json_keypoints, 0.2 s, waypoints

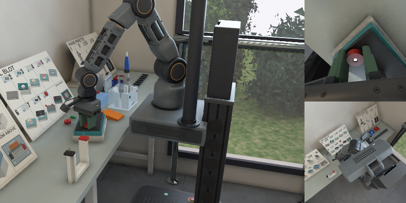R 321 279 74, 1 1 -100, 97 -26 1, 28. Base. Camera -199 1250 605, 24 -90 -37, -96 -27 4
{"arm": {"points": [319.7, 278.1, 193.9, 297.5, 285.1, 73.7, 344.1, 272.7, 74.0]}, "base": [0.0, 0.0, 0.000]}

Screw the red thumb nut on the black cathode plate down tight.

{"arm": {"points": [320.9, 278.0, 193.8, 293.9, 286.2, 73.6, 350.2, 271.3, 74.0]}}
